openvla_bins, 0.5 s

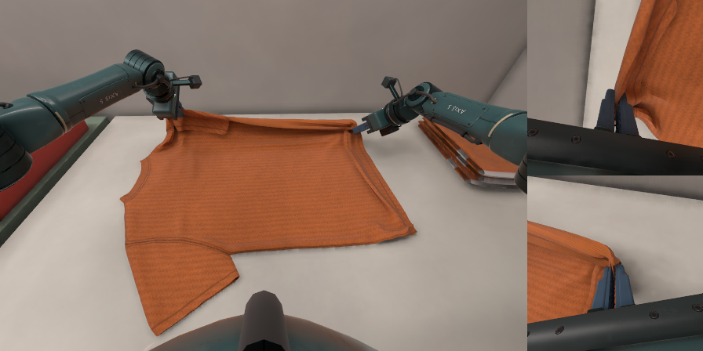R 294 -143 725, -36 14 92, 85 -36 39, 4. L -247 -188 691, 0 15 99, -1 99 -15, 4. Base. Head 0 43. Camera 1243, 0 -73 -68

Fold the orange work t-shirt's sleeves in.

128 133 122 118 131 123 6 129 148 117 111 128 128 8 128 128 128 128 128
